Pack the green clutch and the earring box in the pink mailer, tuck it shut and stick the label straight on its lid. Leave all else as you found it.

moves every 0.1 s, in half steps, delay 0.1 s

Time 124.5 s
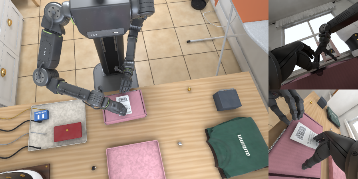C568 R477735312492600497599508492080t513489603i518589604m503590605r489590602l477587586e390695343 L483730338472529408486593534020t513477604i518444605m503445605r490444602l477443592e503724457

hold
L503502500
hold
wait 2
L517500495503506494500
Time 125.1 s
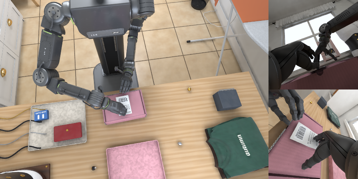C568 R477735312492600497599508492080t513489603i518589604m503590605r489590602l477587586e390695343 L483730338472529408486593534020t513477604i518444605m503445605r490444602l477443592e503724457

L534498487507510487500e551510490
L556498477510516479500e588514482
Rm501502500 L571496470513520473500e619512471
L580498468516524471500e651504460
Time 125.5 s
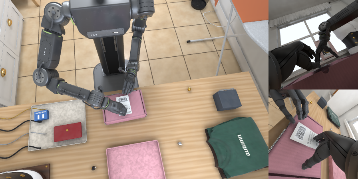C568 R477735312492600497599508492080t513489603i518589604m503590605r489590602l477587586e390695343 L488730336469535412495592538020t513477604i518444605m503445605r490444602l477443592e510725455

L584498466515524469500e665492452
L574502470513520473500e648482452
R501508501 L561508477512516478500e614478460
R514508503m500503501 L538520485507510485500e560486476
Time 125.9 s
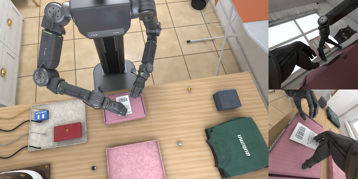C568 R477735312492600497599508492080t513489603i518589604m504589605r489590602l477587586e390695343 L501731331465547419515588545020t513477604i518444605m503445605r490444602l477442592e535725448

R525506506 L519526493e514498489
R514506503 L507522499
R492508500m500507500
R468508495m501508500
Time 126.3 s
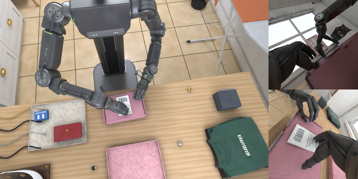C568 R479735312492600497599508492080t513489603i518589604m503586606r489590602l477587586e392695343 L504734330465551422521586546018t513475604i518444605m503445605r490444602l477442592e542723445

R456506495m500507500 L500504500t499504501
R459498512
R467492532m498496501 Lt498506501
R478498549 Lt498507501
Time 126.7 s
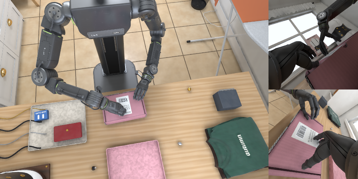C568 R474735313491600497599509492080t513489603i518589604m504598604r489590602l477587586e388695344 L504735330465551422521586547016t514473604i518444605m503445605r490444602l477442592e541724446

R485508553m500494501 Lt497508501
R495512541m500496500 Lt497509501
R505510526m500496500 Lt497510502
R521508516m502495500
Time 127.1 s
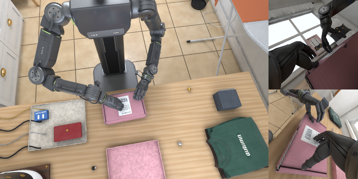C568 R472735320491600497599509492080t513489603i518589604m502593605r489590602l477587586e383696346 L504735330465551422521586546016t513473603i518444605m503445605r490444602l477442592e541724446

R532506513 Lt497511502
R539506512m503497501
R541504514 Lt498512501
R528498526
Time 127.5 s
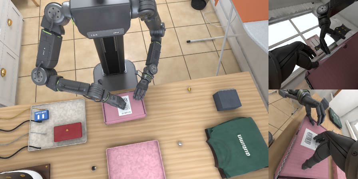C568 R476736322491600497599509492080t513489603i518589604m503585605r489590602l477587586e386697346 L504735330465551422521586546017t513474604i518444605m503445605r490444602l477442592e541724445

R511492540m502505501 Lt498513501
R498500552m502506501
R489508555m501504501 Lt497514502
R486512541m499501500 Lt496515502
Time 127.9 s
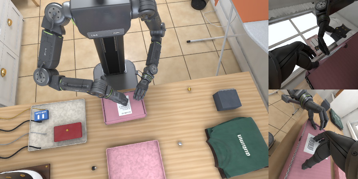C568 R478735328490599497599510492080t513489603i518589604m505589606r489590602l477587586e388698346 L504735330464551422521586546017t514474604i518444605m503445605r490444602l477442592e541724445

R484510521
R476508504 Lt496515502
R466506497m501495501e470488504 Lt497516502
R458506494m501493501
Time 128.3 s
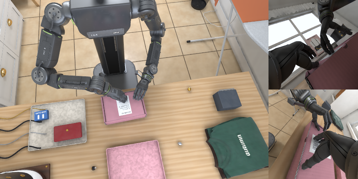C568 R476736331491600497599509492080t513489603i518589604m503596604r489590602l477587586e385699348 L504734330464551422521586546018t513475604i518444605m503445605r490444602l477442592e541724445

R456506492m500491502 Lt496517501
R468506492m500490502
Rm500490502 Lt496518501
R492504497501500504500m500489502
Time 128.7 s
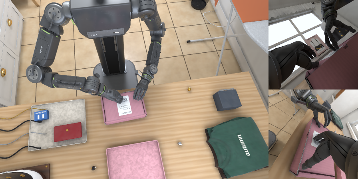C568 R470736330492600497599508492080t513489603i518589604m504594604r489590602l477587586e379697349 L504734330464551422521586546018t513475604i518444605m503445605r490444602l477442592e541724445

Lt496518501
Rm500489503
Lt496519500
R492494497m499490503 L503494500t496525499i500495500m500494500r500495500l500495500
R482474495 L503474500t496532498i500489500m500489501r500491500l500490500
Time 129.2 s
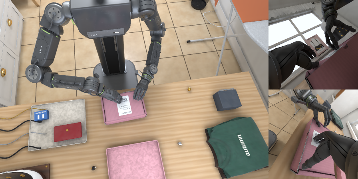C568 R469736330491600497599509492080t513489603i518589604m504590605r489590602l477587586e379696349 L504734330464551422521586546018t513475604i518444605m503445605r490444602l477442592e541724445

R461452491 L515452505t496538496i500486500m500486500r500487500l500486500
R438432488m500502500 L534438509t497534495r500490500l500489500e549472508
R414428483m500507498 L553434515t498524495m500494500r500493500e556464512
R397434480m500508498 L569432517t500513497e561458517
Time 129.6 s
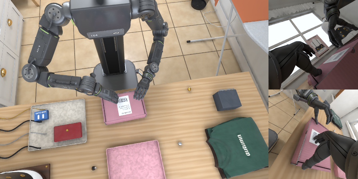C568 R464730329490599498599510492080t513489603i518589604m503582607r489590602l477587586e374693349 L506728330465551422521586547059t511503603i518431605m503432605r490432602l477429592e547721446

R389440477 L576436518t502489503e556456521
R387444475 L576442518t502482504e546458522
R400452477 L569452517t502481504e535464522
R421460482 L558462514t501487501e525472517
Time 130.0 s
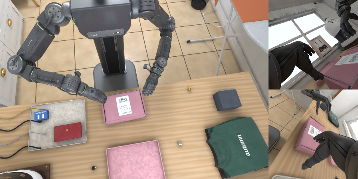C568 R447720325490599497599510492080t513489603i518589604m503589605r489590602l477587586e361684354 L518718332465551422521586547063t511505603i518430605m503429605r490429602l477427592e556714449

R448474489 L541472511
R472484494 L523484506
R487494498
hold
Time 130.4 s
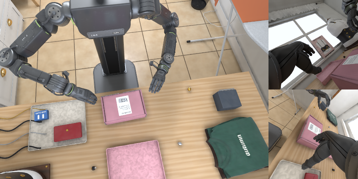C568 R437715322490599498599510492080t513489603i518589604m503590605r489590602l477587586e354679359 L526713334465551422521586547050t512492604i518430605m503429605r490429602l477427592e560710451

hold
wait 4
R501500501 L499498504
hold
hold
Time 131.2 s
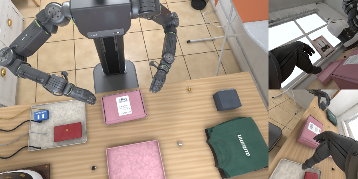C568 R436714322490599498599510492080t513489603i518589604m503590605r489590602l477587586e354678359 L526713334465551422521586547050t512492604i518430605m503429605r490429602l477427592e560710451

R500498503
hold
hold
hold
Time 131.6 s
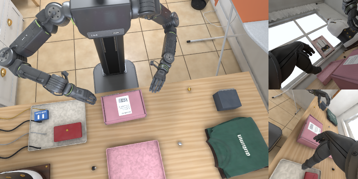C568 R436714322490599498599510492080t513489603i518589604m503590605r489590602l477587586e354678359 L526713334465551422521586547050t512492604i518430605m503429605r490429602l477427592e560710451

hold
hold
hold
hold
